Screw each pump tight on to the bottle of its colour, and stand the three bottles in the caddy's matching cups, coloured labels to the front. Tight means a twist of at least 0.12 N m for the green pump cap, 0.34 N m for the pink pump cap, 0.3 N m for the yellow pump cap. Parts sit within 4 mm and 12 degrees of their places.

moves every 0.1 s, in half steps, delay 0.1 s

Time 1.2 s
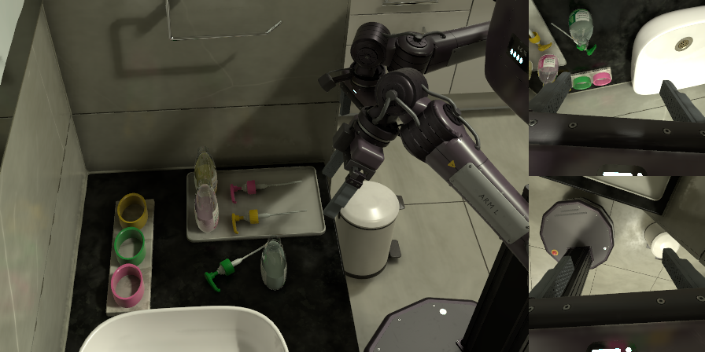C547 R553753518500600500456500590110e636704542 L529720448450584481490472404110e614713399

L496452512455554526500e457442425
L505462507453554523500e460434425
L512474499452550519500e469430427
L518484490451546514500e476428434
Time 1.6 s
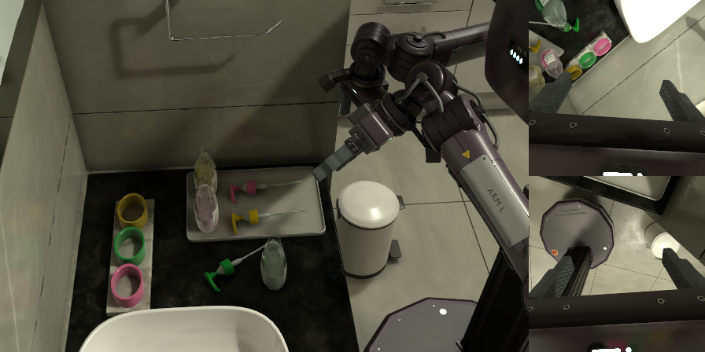C547 R553753518500600500456500590110e636704542 L528711450427565480464438430110e604700382

L521494481452542509500e483424437
L522500472455538505500e490424441
L523504467458534503500
L524506464460528501500
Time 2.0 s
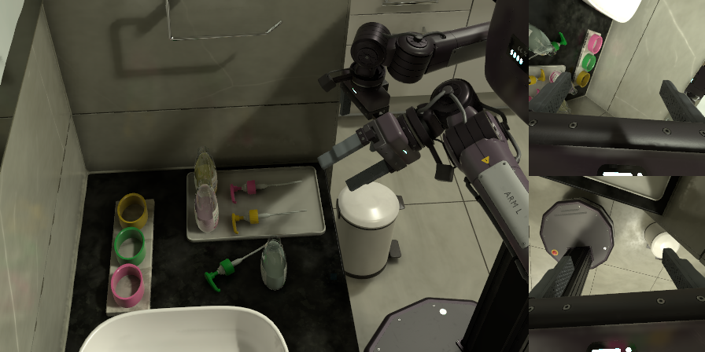C547 R553753518500600500456500590110e636704542 L532710445417553484453417470110e599682368

L523506462466522500500e505438462
L519506465472518498500
L517506469474516498500
L515504473479512498500
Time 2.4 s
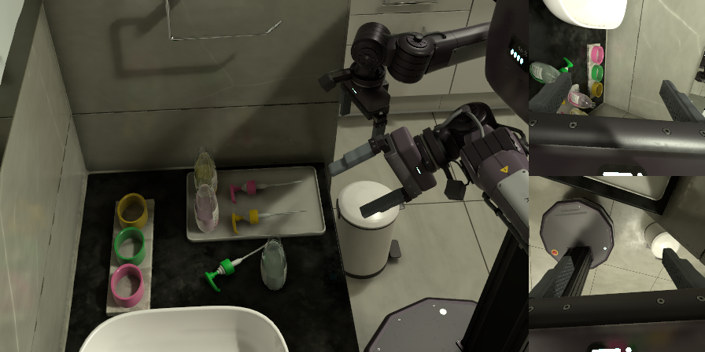C547 R553753518500600500456500590110e636704542 L536712437414549485450413500110e600668359

L512502479486508498500
L508502487492504499500
L505500494
hold
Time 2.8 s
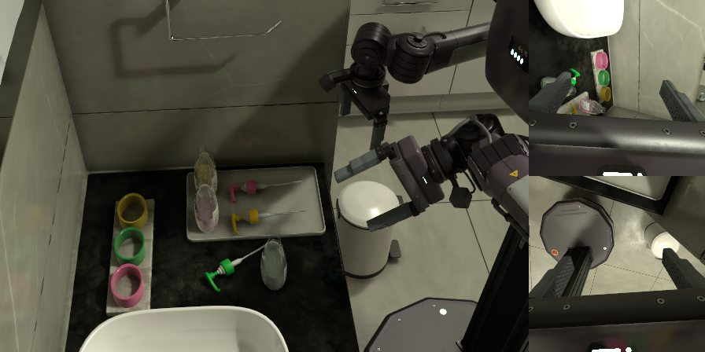C547 R553753518500600500456500590110e636704542 L538712433414549485449415511110e602663356

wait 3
Le500500500
L506498501
hold
hold
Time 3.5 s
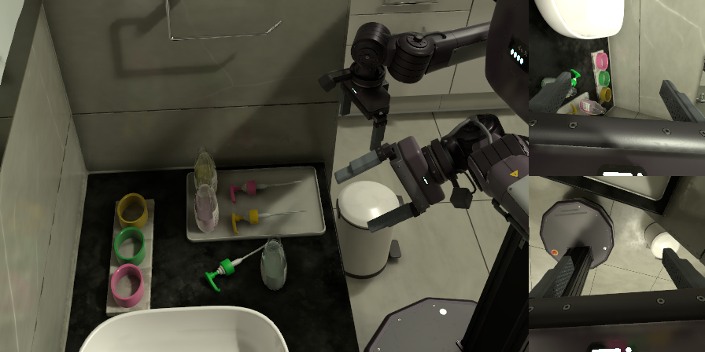C547 R553753518500600500456500590110e636704542 L539712433414549485449415511110e602663356

hold
R500500500
R495500496500500503500
R488498489499498506500
R476498480499498508500
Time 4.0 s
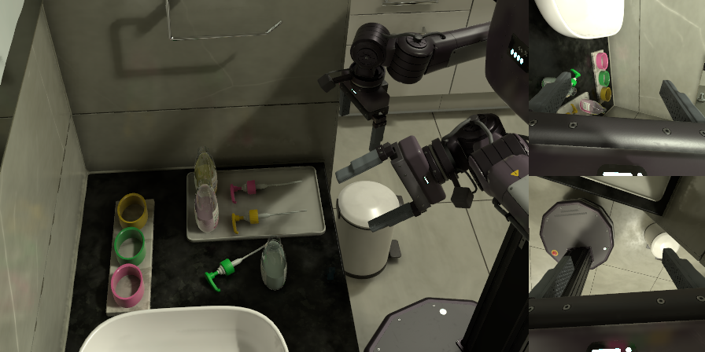C547 R552753517500600500456500590110e635704542 L539712433414549485449415511110e602662356

R465498474498498511500
R453494464498496514500
R444490454497494519500e468524488
R435486445494494523500e466526482 Le500498500
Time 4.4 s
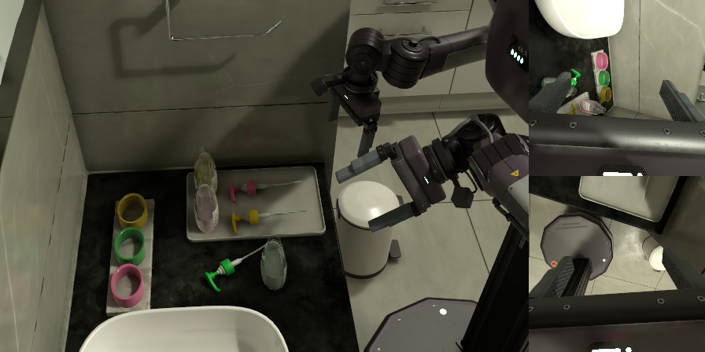C547 R544752511492600498455498589110e630708542 L539712433414549485449415511110e602663356

R428480435491494526500e457528481
R421472426491494528500e449528482
R415464416490492531500e443526481
R411452404488490535500e436526479
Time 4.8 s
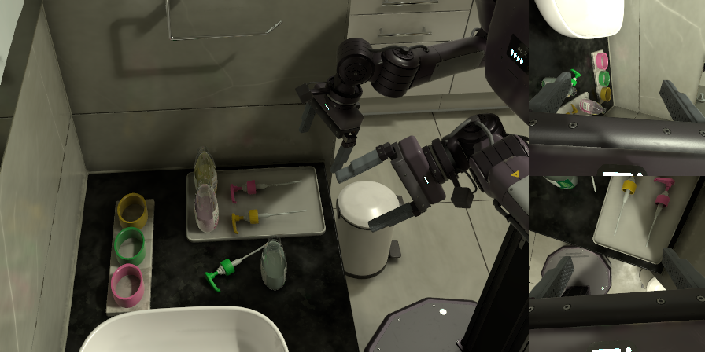C547 R528748497473596493452493587110e621714538 L539712433414549485449415511110e602662356

R410438392483490539500e433524474
R412426384481488540500e426522471
R418412375478486542500
R426400366476484543500e418512467
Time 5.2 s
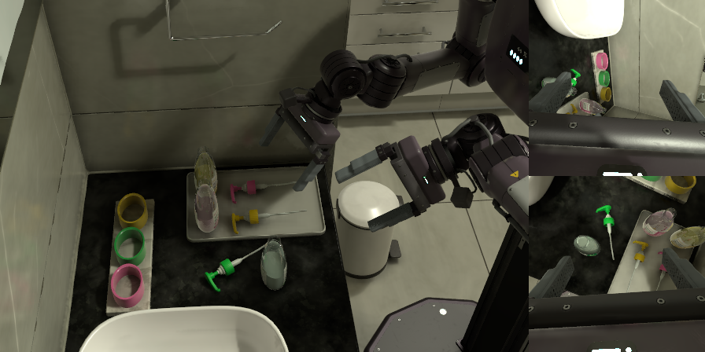C547 R508736475449584480448488584110e605719534 L539712433414549485449415511110e602662356

R439388360475482544500e412504468
R452378358472478544500e413498466
R467370355471474542500e412492464
R487368355470470541500e410486465
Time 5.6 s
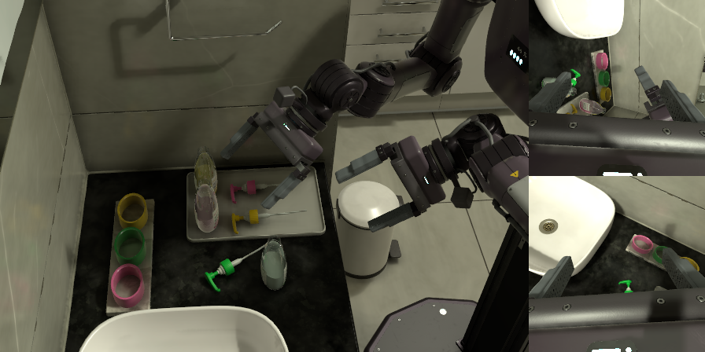C547 R493713445430559459441485579110e585719529 L539712433414549485449415511110e602662356

R507368359471468539500e411478467
R523374365472466537500e409468468
R537382372476462532500e412460471
R550394382479458529500e413452473
